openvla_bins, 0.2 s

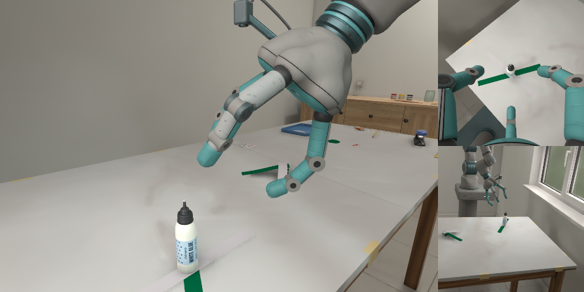R 24 12 353, -61 75 26, 46 7 88, 119, tips 0 -70 179, 60 35 179, -60 35 179. Camera 293, 1 -96 -27

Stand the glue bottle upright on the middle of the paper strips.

132 116 124 128 128 128 165 128 128 128 128 128 128 128 128 128
